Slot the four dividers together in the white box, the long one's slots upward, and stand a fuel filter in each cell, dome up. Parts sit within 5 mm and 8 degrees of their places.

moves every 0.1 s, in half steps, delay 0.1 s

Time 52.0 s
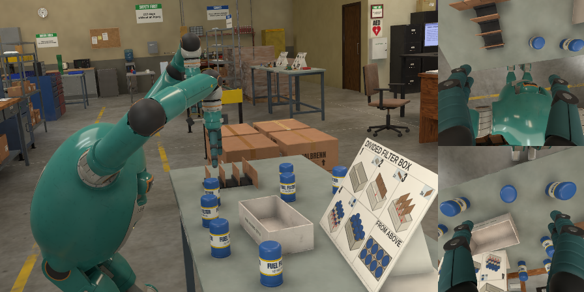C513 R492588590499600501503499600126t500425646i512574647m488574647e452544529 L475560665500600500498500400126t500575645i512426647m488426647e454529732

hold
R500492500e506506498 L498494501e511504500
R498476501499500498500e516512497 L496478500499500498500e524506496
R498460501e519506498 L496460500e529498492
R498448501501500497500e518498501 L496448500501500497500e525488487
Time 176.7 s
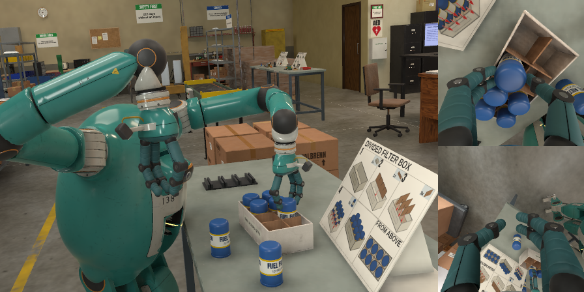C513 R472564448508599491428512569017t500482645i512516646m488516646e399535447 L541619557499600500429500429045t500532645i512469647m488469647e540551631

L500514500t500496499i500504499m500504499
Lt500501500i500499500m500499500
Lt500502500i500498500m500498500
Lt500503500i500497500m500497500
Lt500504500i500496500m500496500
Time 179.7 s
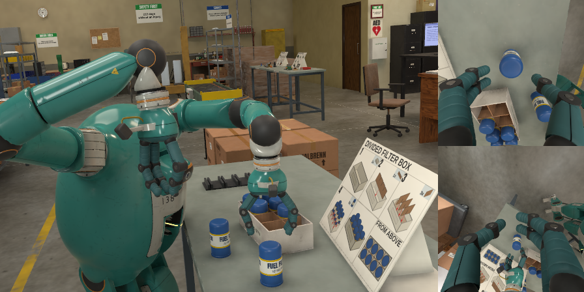C513 R472564448508599491428512569017t500482645i512516646m488516646e399535447 L523611497500600500400500499070t500544645i512457647m488457647e515553572

L501508497
L500504500500500500500
hold
L500500500
hold
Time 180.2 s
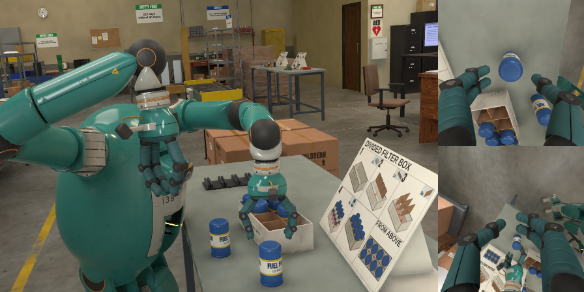C513 R472564448508599491428512569017t500482645i512516646m488516646e399535447 L523612497500600500400500499070t500544645i512457647m488457647e514554571

L500502500
L500512504
L501522506t500496500i500504500m500504500
L502530506t500495500i500505500m500505500
L502534504t500495500i500505500
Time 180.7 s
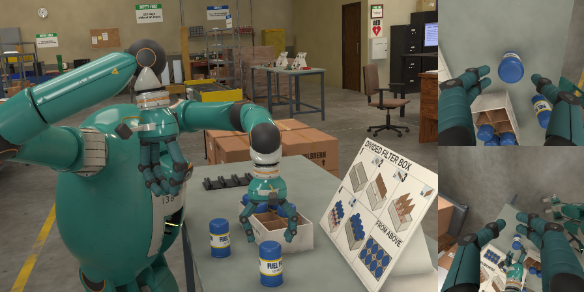C513 R472564448508599491428512569017t500482645i512516646m488516646e399535447 L523616497500600500400500499067t500543645i512458647m488458647e515555572

L501534502t500495500i500505500m500505500
L498528501t500495500i500505500m500505500
L497514499t500495500i500505500m500505500
L500504500t500495500i500505500m500505500
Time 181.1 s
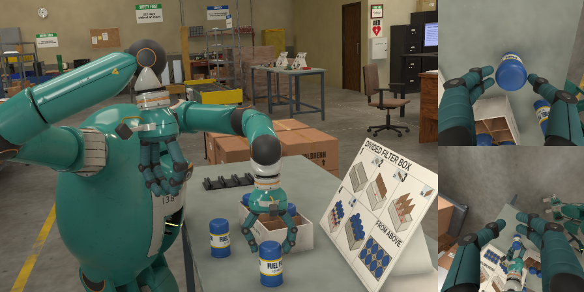C513 R472564448508599491428512569017t500482645i512516646m488516646e399535447 L523622498500600500400500499055t500537645i512464647m488464647e516559572

Lt500495500i500505500m500505500
Lt500500501i500505500m500505500
Lt500501500i500501500m500501500
Lt500493498i500504499m500504499
Lt500485496i500508498m500508498
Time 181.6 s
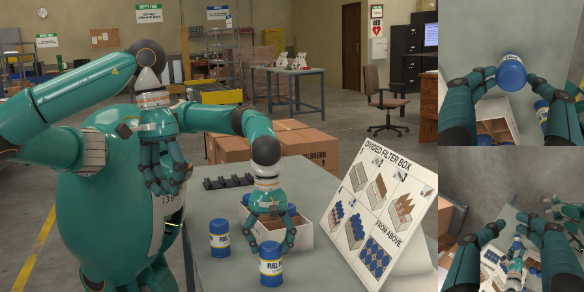C513 R472564448508599491428512569017t500482645i512516646m488516646e399535447 L523622498500600500400500499049t500535646i512468647m488468647e516559572

Lt500481495i500512497m500512497
L500496500
L501480502500502500500t500483496i500513497m500513497
L501460506500506500500
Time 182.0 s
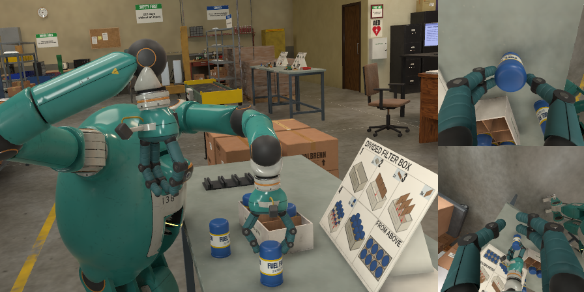C513 R472564448508599491428512569017t500482645i512516646m488516646e399535447 L523621498500600500400500500046t500532645i512469646m488469646e516558572

L501436523500516500500
L502420540498524501500
L505416557500528500500
L504422566501528502500
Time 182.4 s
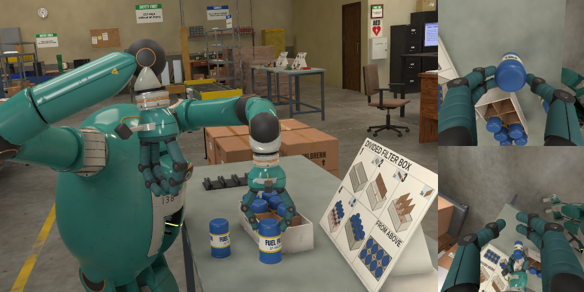C513 R472564448508599491428512569017t500482645i512516646m488516646e399535447 L524608504500600499401500512046t500532645i512469646m488469646e520552578

L506434578501530502500
L507446586500530500500
L506462595501528502500
L506472600503528501500e534482594
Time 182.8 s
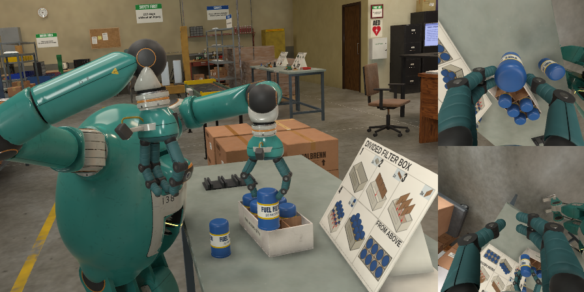C513 R472564448508599491428512569017t500482645i512516646m488516646e399535447 L525594521500600499406501534046t500532645i512469646m488469646e529544594

L507484602503530501500e530488594
L506490600501530502500e524496596
L505498592501524502500
L505500576500516500500
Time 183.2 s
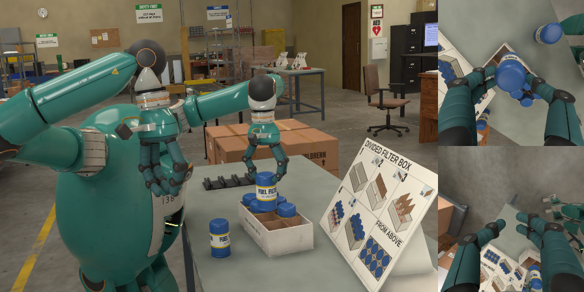C513 R472564448508599491428512569017t500482645i512516646m488516646e399535447 L526591543500600499415500553046t500532645i512469646m488469646e536542614

L503508553503508501500
L502508530
L501508513
hold
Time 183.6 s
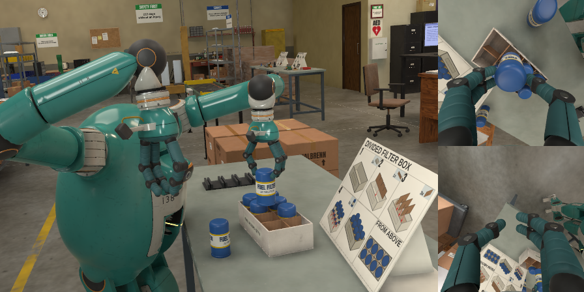C513 R472564448508599491428512569017t500482645i512516646m488516646e399535447 L527593553500600500418500558046t500532645i512469646m488469646e538543626

L500502500
hold
hold
hold
L497516499501500497500
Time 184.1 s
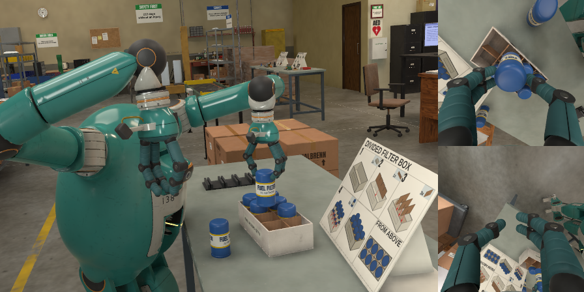C513 R472564448508599491428512569017t500482645i512516646m488516646e399535447 L527593553499600500418499558046t500532645i512469646m488469646e538543627

L495534498500500496500
L495544498
L497544499
L500540500
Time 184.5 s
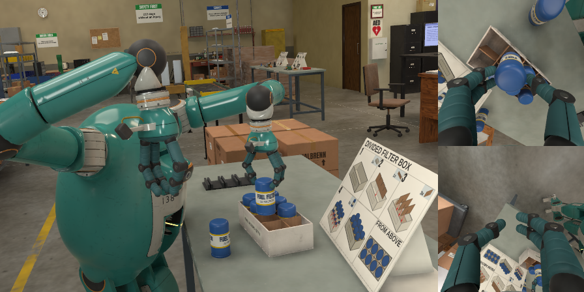C513 R472564448508599491428512569017t500482645i512516646m488516646e399535447 L526601553501600500418501558046t500532645i512469646m488469646e538546626

L500536500
L500540500
L500550500
L500556500e503522497
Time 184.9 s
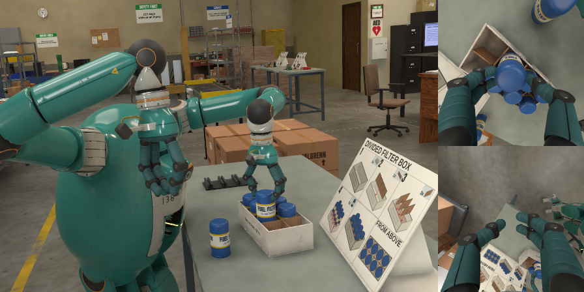C513 R472564448508599491428512569017t500482645i512516646m488516646e399535447 L526612553501600500418501558046t500532645i512469646m488469646e539552626

L500556500
L500542500
L500528500t500487497i500510498m500510498
L500512500t500496499i500503499m500503499
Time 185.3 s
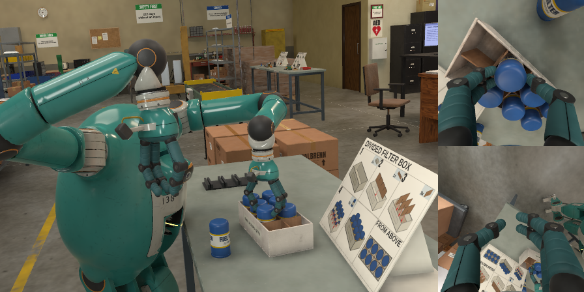C513 R472564448508599491428512569017t500482645i512516646m488516646e399535447 L526621553501600501418501558046t500532645i512469646m488469646e540556626

Lt500501500i500499500m500499500
Lt500502500i500498500m500498500
Lt500503500i500497500m500497500
Lt500504500i500496500m500496500
Lt500507500i500493500m500493500
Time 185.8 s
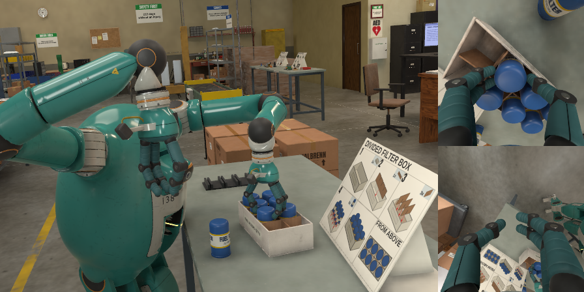C513 R472564448508599491428512569017t500482645i512516646m488516646e399535447 L526622553501600500418501558053t500536645i512465646m488465646e540557626

Lt500505500
L500500500i500496500m500496500
hold
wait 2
L500478500
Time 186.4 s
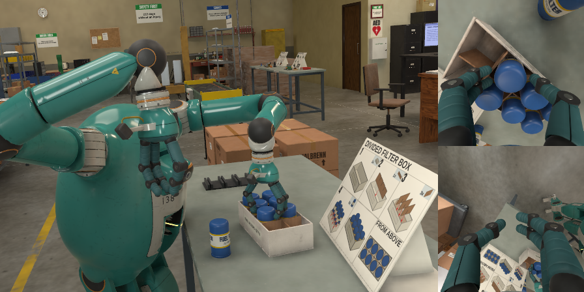C513 R472564448508599491428512569017t500482645i512516646m488516646e399535447 L526622553501600500418501558063t500541645i512460646m488460646e540557626

L497454499
L489430494500492500500
L473420488500482500500t500504500i500496500m500496500
L443432474500476500500
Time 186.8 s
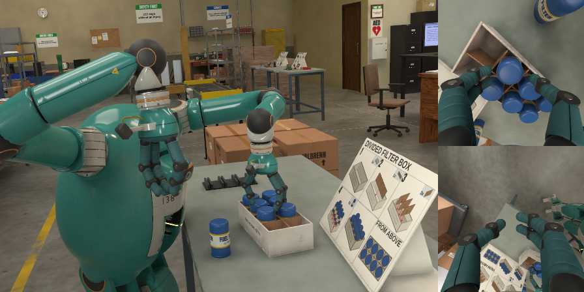C513 R472564448508599491428512569017t500482645i512516646m488516646e399535447 L525613552501600500417501556063t500541645i512460646m488460646e540552625

L416456462501476502500i500497500m500497500
L402486455501476502500
L401506453501476502500
L410526458501476502500
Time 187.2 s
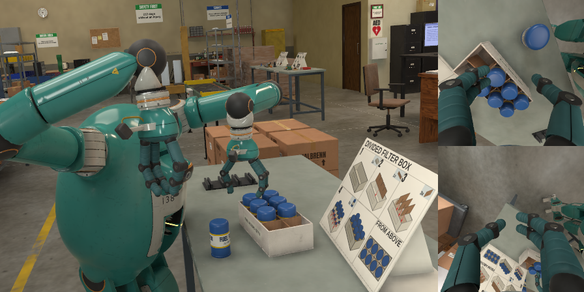C513 R472564448508599491428512569017t500482645i512516646m488516646e399535447 L509603545501600500408501540070t500544645i512457646m488457646e537546614

L424536465498480501500e479504437
L451538478498490501500
L478530490
L495522498
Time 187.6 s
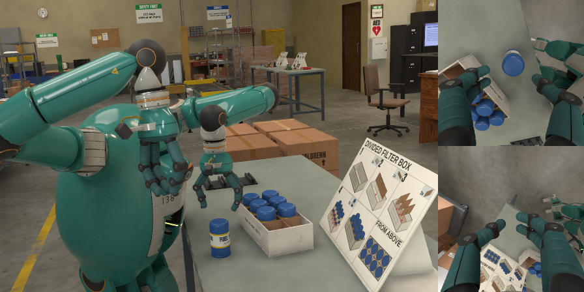C513 R472564448508599491428512569017t500482645i512516646m488516646e399535447 L493609537501600500404501527070t500544645i512457646m488457646e533547600

L498510501
L500504500
L500502500
hold
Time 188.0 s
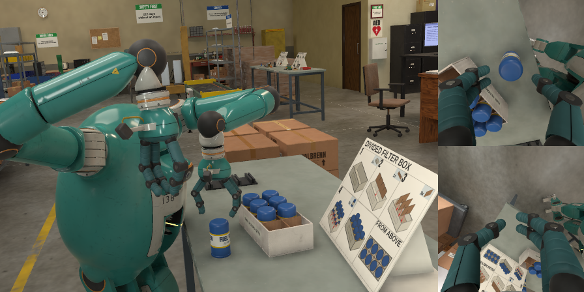C513 R472564448508599491428512569017t500482645i512516646m488516646e399535447 L492612537500600500404500528070t500544645i512457646m488457646e533549599

hold
L501512502
L503524503t500495500i500504500m500504500
L502532504501498502500i500505500m500505500
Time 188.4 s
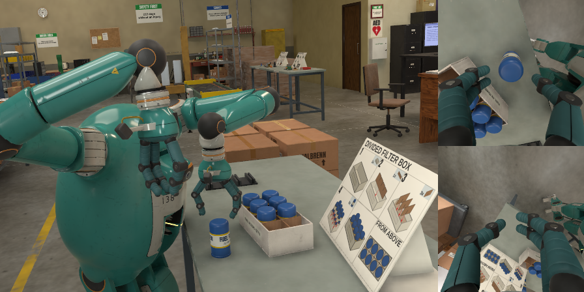C513 R472564448508599491428512569017t500482645i512516646m488516646e399535447 L492614537500600500404500528070t500544645i512457646m488457646e533549599

L502534504t500494500i500505500m500505500
L501534502t500495500i500505500m500505500
L500528500t500495500i500505500m500505500
L499514498t500495500i500505500m500505500
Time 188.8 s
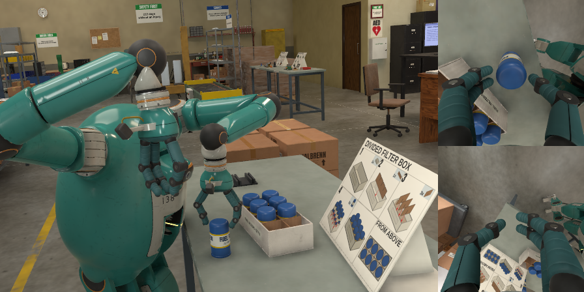C513 R472564448508599491428512569017t500482645i512516646m488516646e399535447 L492622538500600500404499527057t500537645i512463646m488463647e534555599

Lt500495500i500505500m500505500
Lt500496500i500505500m500505500
Lt500501500i500505500m500505500
Li500505500m500501500
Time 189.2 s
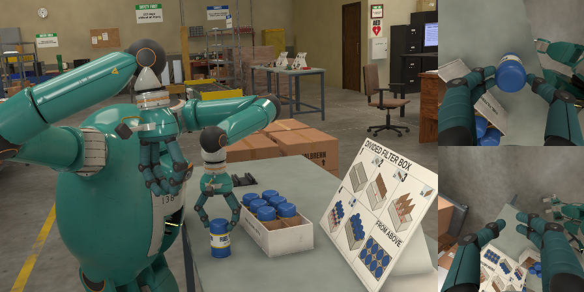C513 R472564448508599491428512569017t500482645i512516646m488516646e399535447 L492622538500600500404499527049t500535645i512469647m488468647e534555599

Lt500497500i500501500m500502500
Lt500489498i500504499m500505499
Lt500483497i500509498m500511498
L500498500t500482496i500512497m500513497
L503482501t500483496i500513497m500514497
L504458500500496500500i500514497m500515497
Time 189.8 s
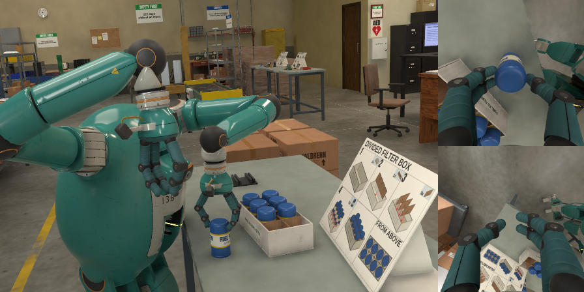C513 R472564448508599491428512569017t500482645i512516646m488516646e399535447 L492622538500600500404499527046t500532645i512469647m488469647e534555599

L513432501498490501500
L527414501500484500500
L545408504500480500500
L557414506500480500500
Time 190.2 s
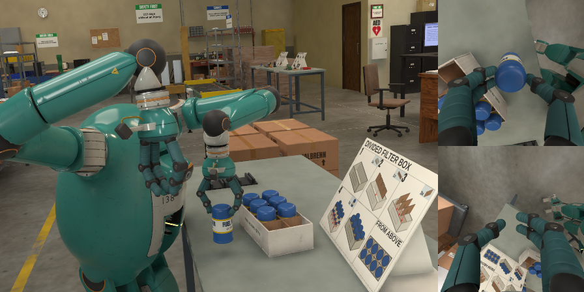C513 R472564448508599491428512569017t500482645i512516646m488516646e399535447 L497607538499600500402499518045t500532645i512470646m488469647e534545604

L572428506500480500500
L585442505500480500500
L594460505500480500500
L601478506499480498500e504490529
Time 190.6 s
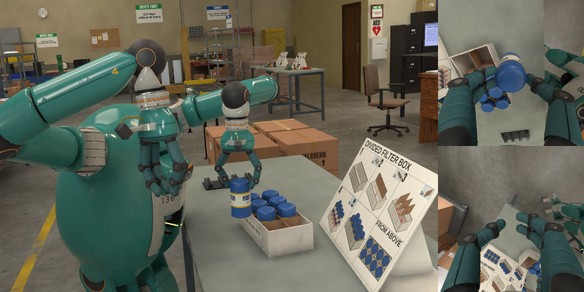C513 R472564448508599491428512569017t500482645i512516646m488516646e399535447 L511593539499600500400499505045t500532645i512470646m488469647e535541610

L604490507501480497500
L604496507499480498500
L592506506500484500500
L579510505500488500500
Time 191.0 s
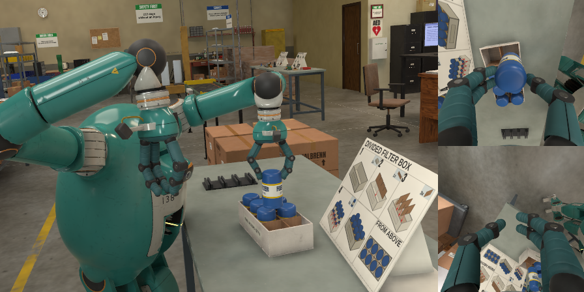C513 R472564448508599491428512569017t500482645i512516646m488516646e399535447 L533590541499600499401499490045t500532645i512470646m488469647e536540616

L554510503
L529510503501498497500
L512508502
L502506499
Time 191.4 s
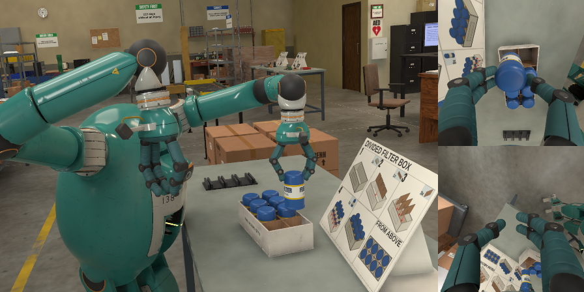C513 R472564448508599491428512569017t500482645i512516646m488516646e399535447 L545593542499600500401499484045t500532645i512470646m488469647e536543616

hold
L500500500
hold
hold
L500520500
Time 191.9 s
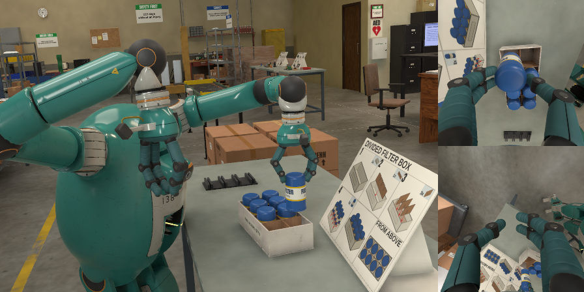C513 R472564448508599491428512569017t500482645i512516646m488516646e399535447 L546594542500600500401500484045t500532645i512470646m488469647e537543616

L500540500503500501500
L500550500
L500546500
L498548501
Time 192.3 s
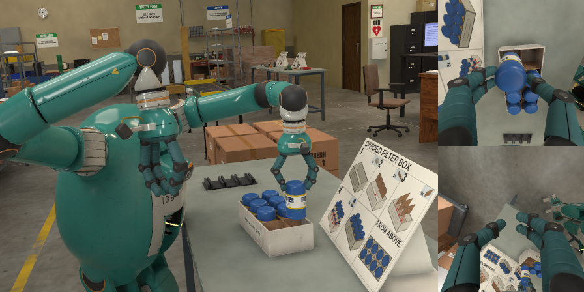C513 R472564448508599491428512569017t500482645i512516646m488516646e399535447 L546602542500600501401500484045t500532645i512470646m488469647e538548616

L500552500
L500560500
L499562498
L499552498
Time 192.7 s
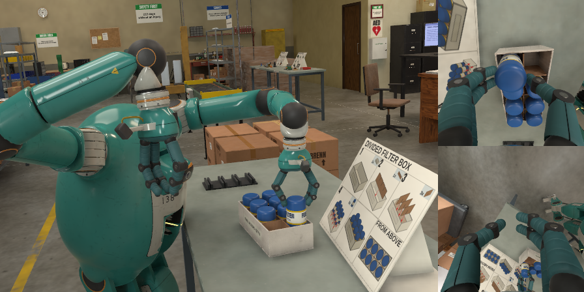C513 R472564448508599491428512569017t500482645i512516646m488516646e399535447 L546613542500600501401500484045t500532645i512470646m488469647e538553616

L500536500t500487497i500510498m500511498
L500518500t500496499i500503499m500504499
Lt500501500i500499500m500499500
Lt500502500i500498500m500498500
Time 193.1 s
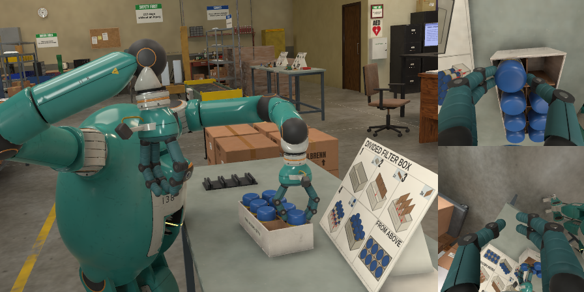C513 R472564448508599491428512569017t500482645i512516646m488516646e399535447 L546621542500600501401500484047t500533645i512469647m488469647e539557615

Lt500503500i500497500m500497500
Lt500504500i500496500m500496500
Lt500509500i500491500m500491500
Lt500507500
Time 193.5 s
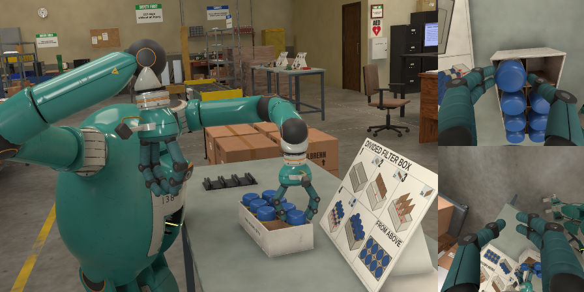C513 R472564448508599491428512569017t500482645i512516646m488516646e399535447 L546621542500600501401500484057t500538645i512464647m488464647e539557615

hold
Lm500498500
hold
hold
L500478500500498500500
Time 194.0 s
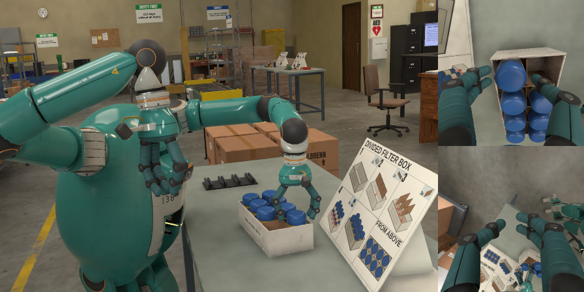C513 R472564448508599491428512569017t500482645i512516646m488516646e399535447 L546621542500600501401500484067t500543645i512459647m488459647e539557615

L501452502
L504426505500494500500
L510412513500490500500t500502500i500498500m500498500
L526404526500486500500e496446521
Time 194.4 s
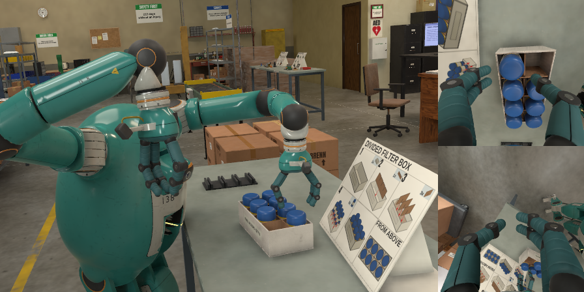C513 R472564448508599491428512569017t500482645i512516646m488516646e399535447 L547607543500600501402500480067t500543645i512458647m488458647e538550617

L539408540500484500500e496448530
L553420551500484500500
L562430563500484500500
L570448570500484500500
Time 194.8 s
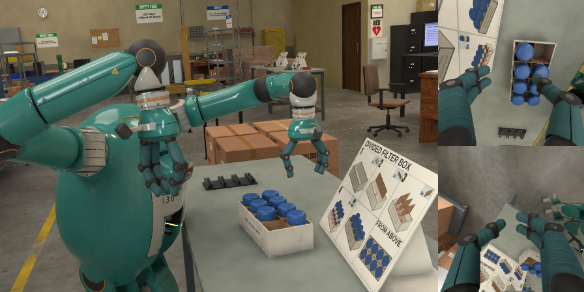C513 R472564448508599491428512569017t500482645i512516646m488516646e399535447 L557589554500600501405500468070t500544645i512457647m488457647e537541625

L575458572500484500500
L576466576500482500500
L576472576500484500500
L577478578502484499500
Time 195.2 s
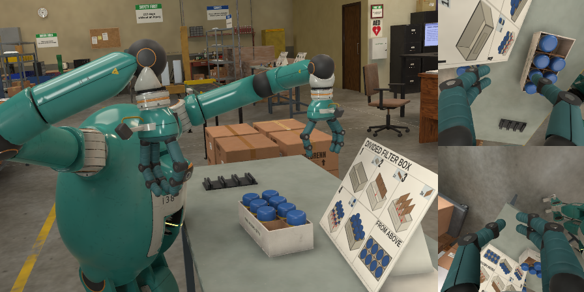C513 R472564448508599491428512569017t500482645i512516646m488516646e399535447 L574581570499600500410499457070t500544645i512457647m488457647e537539633

L579486577502484499500
L580496579499484498500
L579512577499484498500
L572534571502484499500
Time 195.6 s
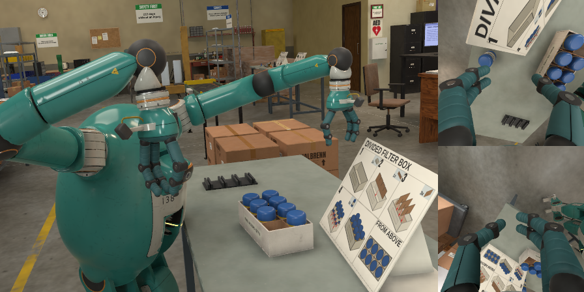C513 R472564448508599491428512569017t500482645i512516646m488516646e399535447 L589580585499600500415499447070t500544645i512457647m488457647e537539635

L565556564502484499500
L552576549499484498500
L538592538499484498500
L524596525501486497500
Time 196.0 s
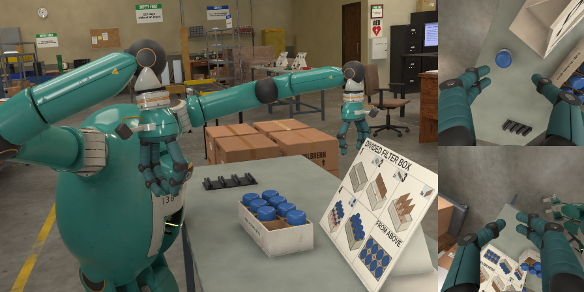C513 R472564448508599491428512569017t500482645i512516646m488516646e399535447 L602596599499600500423499436070t500544645i512457647m488457647e539548637

L514590513501488497500
L506568504500492500500
L500542500
L500522500
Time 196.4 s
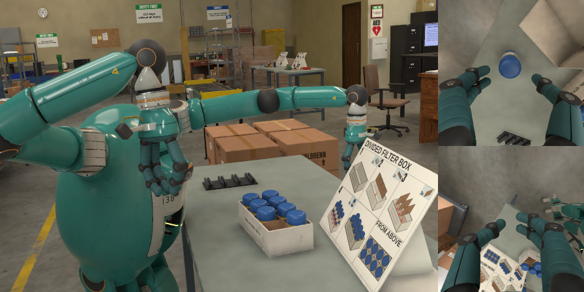C513 R472564448508599491428512569017t500482645i512516646m488516646e399535447 L604610601499600500427500432070t500544645i512457647m488457647e539554638

L500510500
L500504500
hold
hold
L500512504
